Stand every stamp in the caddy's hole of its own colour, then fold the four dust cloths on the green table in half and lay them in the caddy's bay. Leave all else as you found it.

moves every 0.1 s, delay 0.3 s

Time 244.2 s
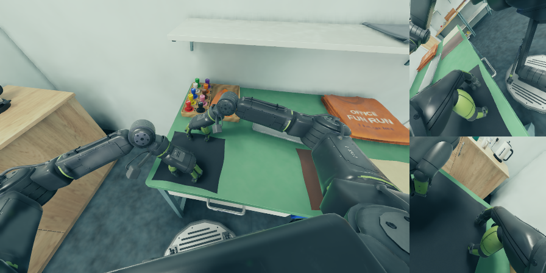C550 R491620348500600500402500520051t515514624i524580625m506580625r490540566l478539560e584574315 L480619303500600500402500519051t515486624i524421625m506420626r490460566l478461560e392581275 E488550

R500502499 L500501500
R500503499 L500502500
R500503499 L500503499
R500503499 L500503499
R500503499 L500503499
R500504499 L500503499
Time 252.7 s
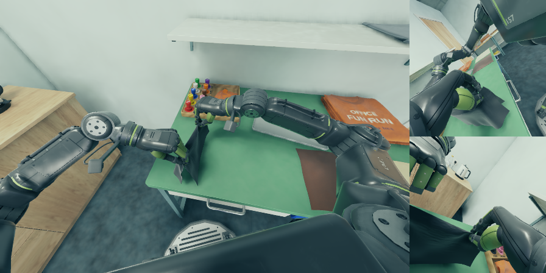C550 R492591347463591520421457544000t520533624i523547624m506542622r490543556l478542551e601574305 L479592303543590499410543502000t518455623i523439623m506451626r490457556l478459551e382582262 E488550

hold
L500500498500500500500
hold
hold
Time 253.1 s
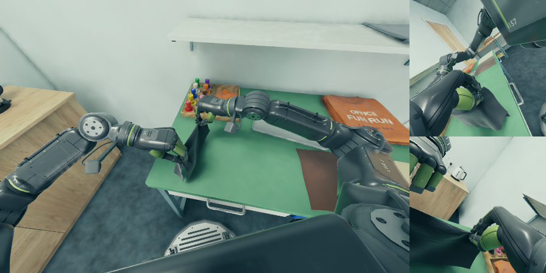C550 R492591347461590522422455545000t520533624i523547624m506542622r490543556l478542551e601574304 L479591303545589499411545501000t518455623i523439623m506451626r490457556l478459551e382583261 E488550

hold
hold
hold
hold
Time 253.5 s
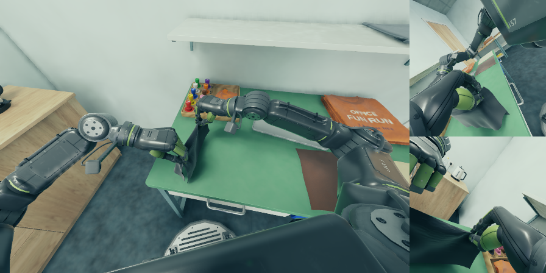C550 R492591347461589522422455545000t520533624i523547624m506542622r490543556l478542551e601574304 L479591303545589499411545501000t518455623i523439623m506451626r490457556l478459551e382583261 E488550

hold
hold
hold
hold
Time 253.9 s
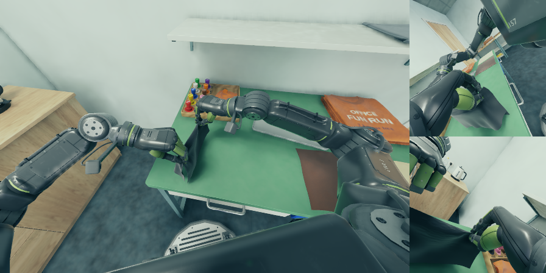C550 R492591347461589522422455545000t520533624i523547624m506542622r490543556l478542551e601574304 L479591303545589499411545500000t518455623i523439623m506451626r490457556l478459551e382583261 E488550

hold
hold
hold
hold
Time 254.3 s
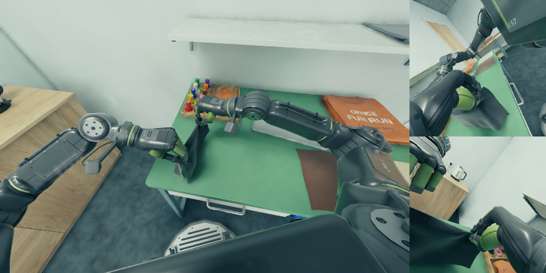C550 R492591347461590522422455545000t520533624i523547624m506542622r490543556l478542551e601574304 L479591303545589499411545500000t518455623i523439623m506451626r490457556l478459551e382583261 E488550

hold
R505498499 L505499497e499497502
R510497499 L510498497501500500500
R516497499e515490490 L515498497
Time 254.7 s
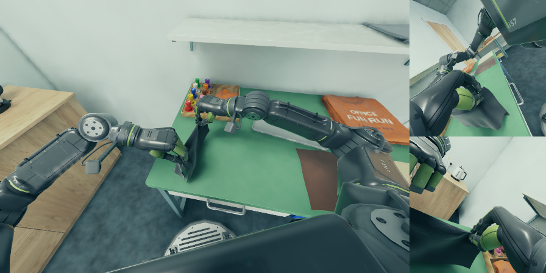C550 R492591347461590522422455545000t520533624i523547624m506542622r490543556l478542551e601574304 L479591303545589499411545500000t518455623i523439623m506451626r490457556l478459551e382583261 E488550

R521497500 L520498497
R525497501 L526497498500500499500
R529496501501501501500 L530497499
R533495503 L532497501
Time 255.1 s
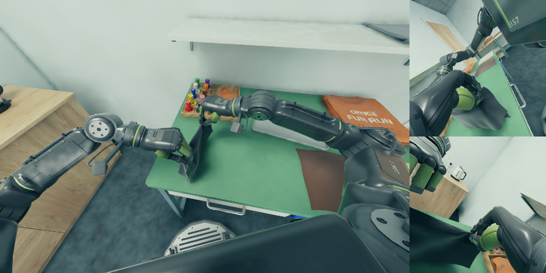C550 R498590347461589522423455545000t520533624i523547624m506542622r490543556l478542551e607571300 L485591303545589500411545501000t518454623i523439623m506451626r490457556l478459551e385582265 E488550

R535495504 L534496502
R534496507m498488492 L534497504500500499500
R532496508 L532497506
R529496510501500500500 L529497507
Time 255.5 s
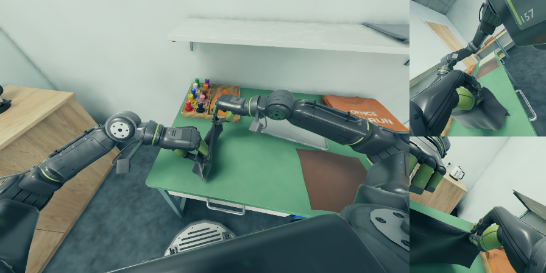C550 R511589348460589523423454545000t520533624i523547624m506542622r490543556l478542551e616565291 L499590304546589500411546501000t519454622i523439623m506451626r490457556l478459551e393583275 E488550

R527495511 L527498508500500499500
R524496512 L524498509
R522497513501501500500 L521498510
R519497514 L519499511e518496512
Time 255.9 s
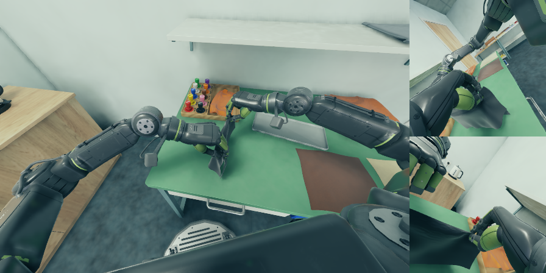C550 R524588352460589523423454544000t520533624i523546624m506542623r490543556l478542551e621561283 L512589308547588499412547501000t519454622i523439623m506451626r490457556l478459551e403584283 E488550

R518498516 L518499513500500499500e518496511
R518498520 L518499517
R518497523501500501500 L517500520
R517497527 L517500523501500499500
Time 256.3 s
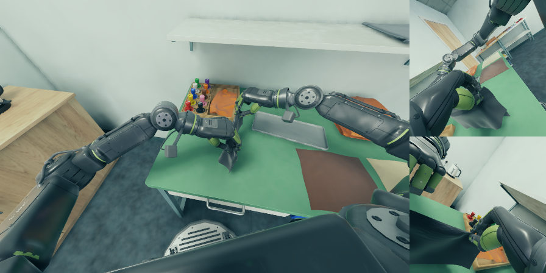C550 R532588358460589523424454545000t520533624i523546624m506542623r490543556l478542551e622560282 L520589314548588499412548500000t519454622i523439623m506451626r490457556l478459551e411582289 E488550

R516497529 L516499526
R514498532 L514499529500500499500
R513497534501501500500 L513499530
R511497533 L511499530
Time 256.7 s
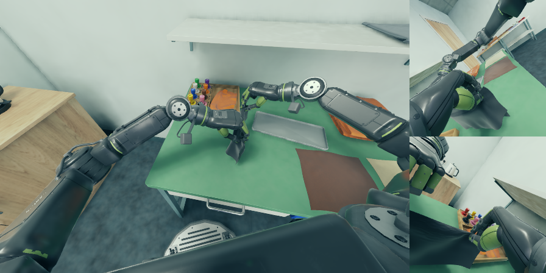C550 R538588367459588523424453544000t520533624i523546624m506542623r490543556l478542551e620562284 L527589323549587500413549501000t519454622i523439623m506451626r490457556l478459551e419582292 E488550

R510497530502501500500e486504519 L509499527
R507497527 L507500523e518488507
R505497522 L505500519501500499500e512485507
R503497518 L502499515e510487506
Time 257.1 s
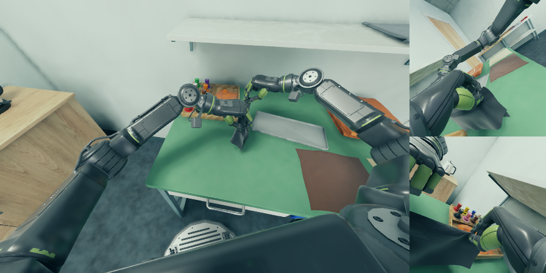C550 R544588382458588523424452544000t520533624i523546624m506542623r490543556l478542551e613566293 L532589339549587499413549501000t519454622i523439623m506451626r490457556l478459551e432579296 E488550

R502497513 L501499509e508491504
L500499503
R501497502 L500499499
hold
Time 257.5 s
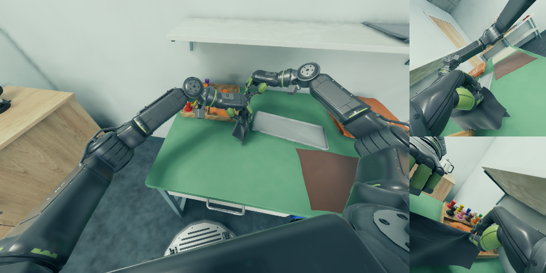C550 R545588389458588524424452544000t520533624i523546624m506542623r490543556l478542551e608567299 L534589346550587500413550501000t519454622i523439623m506451626r490457556l478459551e436574298 E488550

hold
hold
hold
hold
hold
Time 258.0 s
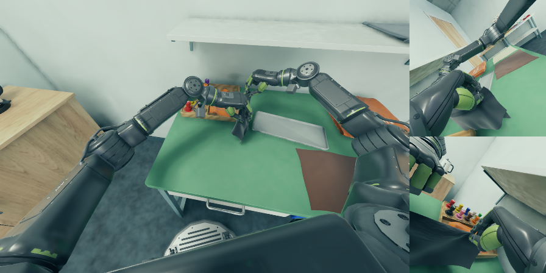C550 R545588390458588524424452544000t520533624i523546624m506542623r490543556l478542551e608567299 L534589347550587500413550501000t519454622i523439623m506451626r490457556l478459551e436574299 E488550

B502497501
B507490502
B515479504
B523468507
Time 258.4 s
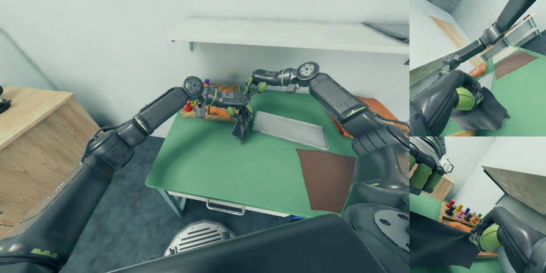C550 R545588390459588524424452544000t520533624i523546624m506542623r490543556l478542551e608567300 L534589347550586500414550501000t519454622i523439623m506451626r490457556l478459551e437574299 E488550

B530460509
B534454510
B536451510
B536451510
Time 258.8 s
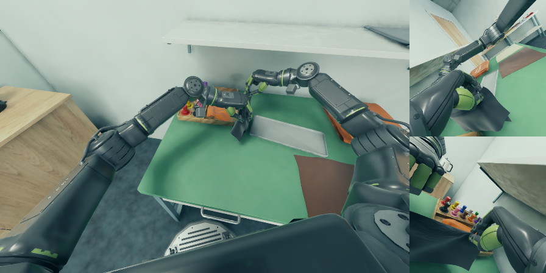C550 R546588390459588524424452544000t520533624i523546624m506542623r490543556l478542551e608567300 L534589347550586500414550501000t519454622i523439623m506451626r490457556l478459551e437574300 E488550

B534453510
B529459509
B524467507
B517477505
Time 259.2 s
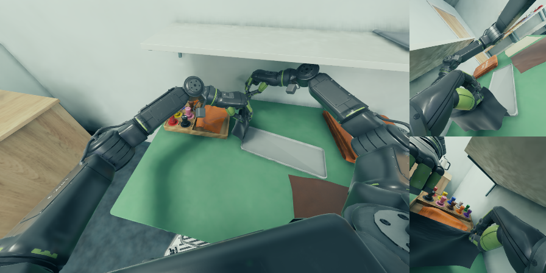C550 R545589390458588524424452544000t520533624i523546624m506542623r490543556l478542551e605567296 L534589347550587500413550501000t519454622i523439623m506451626r490457556l478459551e434573296 E488550

B510487503
hold
hold
hold
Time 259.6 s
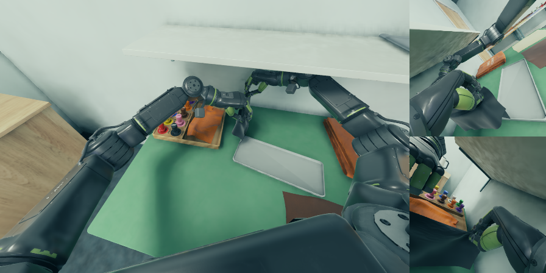C550 R544588389458588524424452544000t520533624i523546624m506542623r490543556l478542551e607567298 L533589346550587500413550501000t519454622i523439623m506451626r490457556l478459551e434574297 E488550

hold
hold
hold
hold
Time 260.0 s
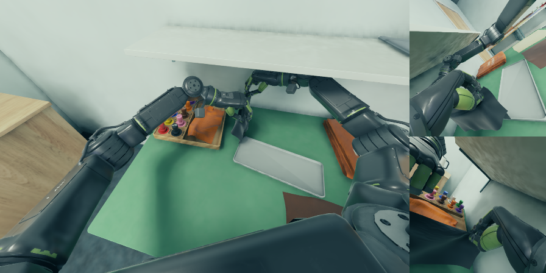C550 R545588390459588524424452544000t520533624i523546624m506542623r490543556l478542551e608567299 L534589347550586500414550501000t519454622i523439623m506451626r490457556l478459551e436574299 E488550

hold
hold
hold
R499499499500500500500 L499499499
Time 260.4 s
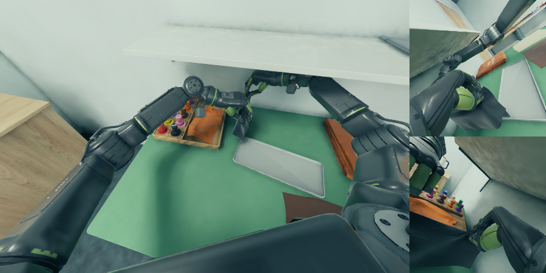C550 R545588390458588524424452544000t520533624i523546624m506542623r490543556l478542551e608567299 L534589347550587500413550501000t519454622i523439623m506451626r490457556l478459551e436574298 E488550

hold
hold
R500497500
Lt501472483
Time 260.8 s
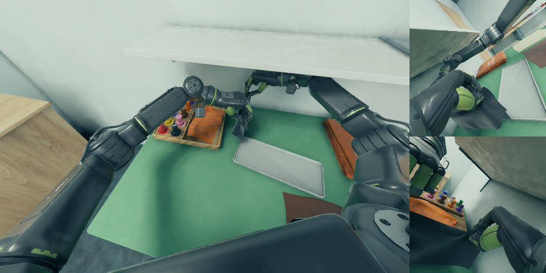C550 R545589389458588523424452544000t520533624i523546624m506542623r490543556l478542551e608567299 L534589347550587500413550501000t519454622i523439623m506452626r490457556l478459551e436574299 E488550

hold
hold
hold
L500499497
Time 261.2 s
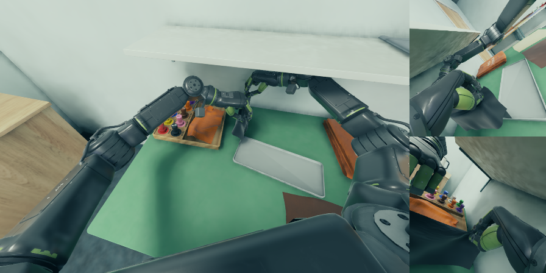C550 R545588389458588523424452544000t520533624i523546624m506542623r490543556l478542551e608567299 L534589347550587500413550501000t519453622i523438623m506453626r490457556l478459551e436574299 E488550

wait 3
R498498500 L498500498
R496500501 L496501498500500501500e498495502
R493502501500501499500 L493502499500500502500e496493502
R491502502500501498500 L491504500500500503500e495493501
R488503502 L488506500500500503500
R487505502500500498500 L486506501500500504500
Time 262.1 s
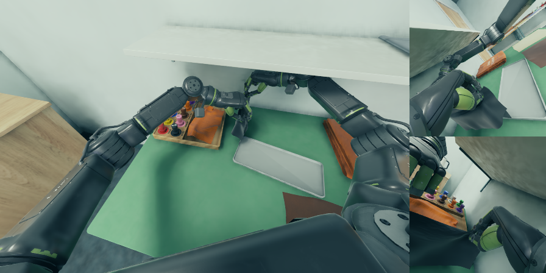C550 R544589390458588523424452544000t520533624i523546624m506542623r490543556l478542551e607568300 L533590347549587500413549501000t519453622i523438623m506453626r490457556l478459551e435572299 E488550

R486506503499500498500 L486506501500501504500
R486505503499501498500 L486506501500500504500
R485505503 L486507501500500505500
R485504503500500498500 L486507501500500505500
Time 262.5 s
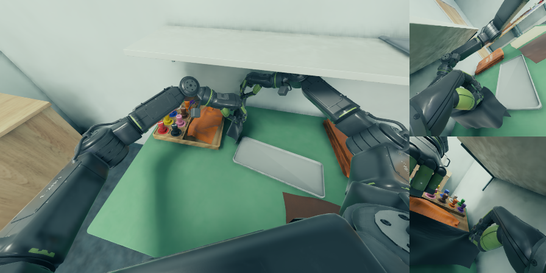C550 R539592391461589522423455545000t520533624i523546624m506542623r490543556l478542551e605568302 L528593348545589500411545501000t520453622i523438623m506453625r490457556l478459551e432571299 E488550

R486505503500500498500 L485506501500500505500
R485505503499501498500 L485506501500500505500
R485505503499501498500 L486506501500501505500
R485504504500500498500 L486506501500501505500
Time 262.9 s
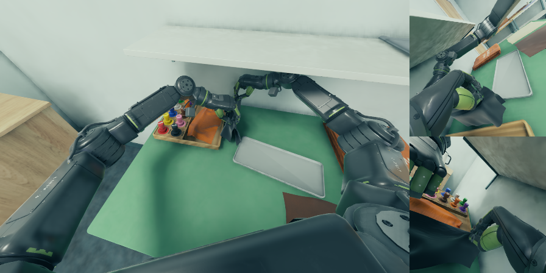C550 R533595392464591521422458546000t520533624i523547624m506542623r490543556l478542551e601569305 L522596349539592500408539501000t520453622i523438623m506454625r490457556l478459551e430570299 E488550

R486505504500500498500 L486506501500500505500
R485505503499500497500 L485506501500501505500
R485504503499501497500 L485506501500501505500
R485504503499501498500 L485506501500501506500e497494500
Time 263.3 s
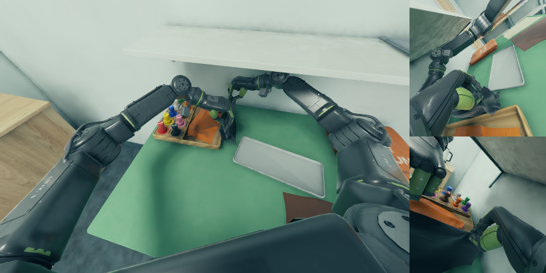C550 R527598393466592519421461547000t520533624i523547624m506542623r490543556l478542551e597570308 L516599351533594500406533501000t520453622i523438623m506454625r490457556l478459551e428569298 E488550

R485504503499500498500 L485506501500501506500e498491502
R485504503499500498500 L486505501500501505500e499495501
R485504503499500497500 L485505501500501505500e500498501
R485505503 L485505501500501506500e500496501
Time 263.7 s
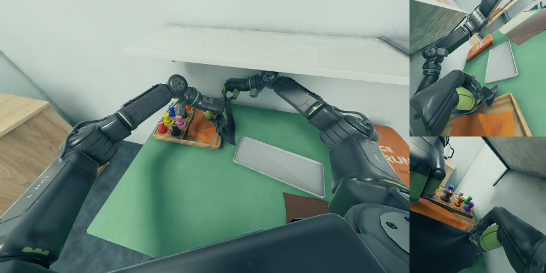C550 R520601394470594517420465548000t520533624i523547624m506542623r490543556l478542551e592570311 L510602352526597499403526502000t520453622i523438623m506454625r490457556l478459551e427567299 E488550

R484504503500500498500 L485505501501501506500
R485504504 L485505501501501506500
R485503504500500499500e486497508 L485505501500501506500
R485504503499501498500 L485505501500501506500
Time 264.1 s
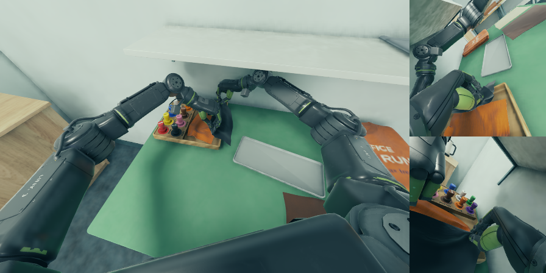C550 R514604395473595515418469548000t520533624i523547624m506542623r490543556l478542551e587570315 L503604353518598499402518504000t520453622i523438623m506454625r490457556l478459551e426565299 E488550

R485503503 L485505501500501506500
R485504503500500499500 L485505501500501507500
R486504504500499499500 L485505501501501507500
R485504504 L485505501501501506500
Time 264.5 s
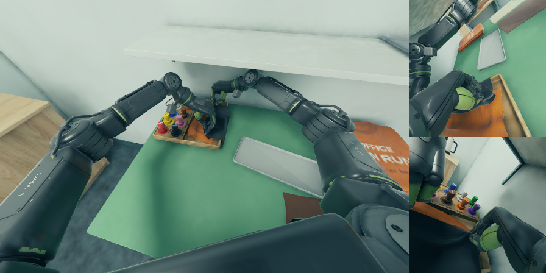C550 R507607397475596514418471549000t520533624i523547624m506542623r490543556l478542551e582569317 L497607354510599500401510505000t520453622i523438623m506454625r490457556l478459551e425564299 E488550

R485503503500500499500 L484505501500501506500
R485503503500500498500 L485505501500501507500
R487502503 L488504501500501506500
R490502502 L489503500500501505500
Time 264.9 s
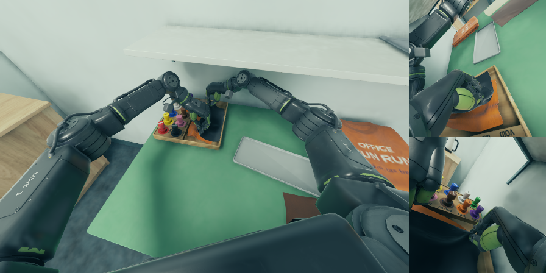C550 R501610398476596513417473548000t520533624i523547625m506542623r490543556l478542551e575570320 L491609356501600500400501507000t520453622i523438623m506454625r490457556l478459551e425563299 E488550

R493501502 L491502499501500504500
R495500501 L493501499501500503500
R497499500
R499498500
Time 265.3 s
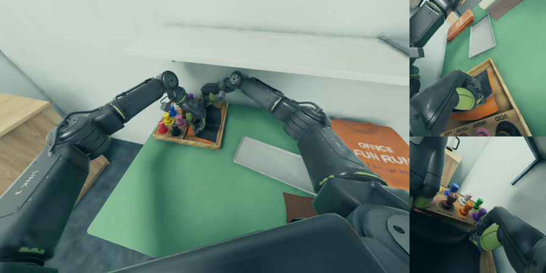C550 R496611399477597513416474548000t520533624i523547625m506542623r490543556l478542551e570570321 L486611357493600500401493508000t520453622i523438623m506454625r490457556l478459551e425562299 E488550

hold
hold
R500499500 L498501498499500501500
R499501500 L498502498499501503500
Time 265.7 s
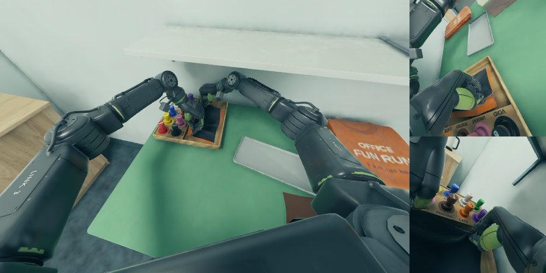C550 R495612399477597513416474548000t520533624i523547625m506542623r490543556l478542551e570570321 L485612357492600501401492508000t520453622i523438623m506454625r490457556l478459551e425561299 E488550

R498503500500499500500 L498504498500501504500
R498504500 L497505498501501505500
R498505500 L497506498501502506500
R498504500501499500500 L497506498500502506500
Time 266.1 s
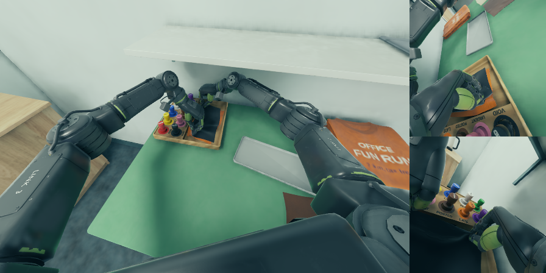C550 R494613400477597513416474548000t520533624i523547625m506542623r490543556l478542551e569571321 L484612357489599501401489509000t520453622i523438623m506454625r490457556l478459551e426561299 E488550

R498503500 L497505498500501505500
R498502500 L497503498
L498501498500500502500
hold
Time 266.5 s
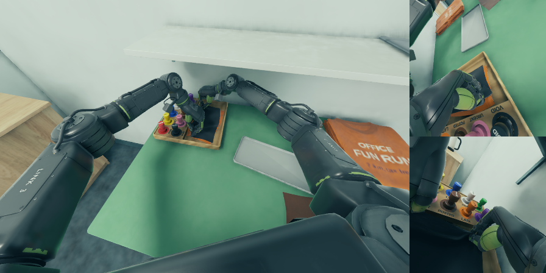C550 R493615400477597512415474546000t520533624i523547625m506542623r490543556l478542551e567572321 L483615357481598502402481511000t520453622i523438623m506454625r490457556l478459551e429561300 E488550

hold
hold
L499499499
hold
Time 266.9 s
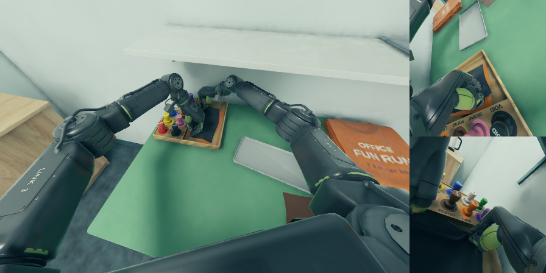C550 R493616400477597512415474546000t520533624i523547625m506542623r490543556l478542551e566572321 L483616357479598502403479511000t520453622i523438623m506454625r490457556l478459551e429561300 E488550

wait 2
Rt500536483
Rt498530488i496490495m499495495r500499501l500500501 Lt499480489i499506498m499510492r500501501l500500501
Rt496511497i500506500m501511501r500498504l501499503 Lt497501498i500499500m500493498r500502504l501502503
Rt495493500i501518501m501523503r500499506l501498507 Lt495520502i500493502m501479500r500501506l501502505
Rt494487501i503521501m500524503r500498508l500499504 Lt495526503i501492502r500502508l501502507
Rt496485501i501517500m499519501 Lt496525503m501480502
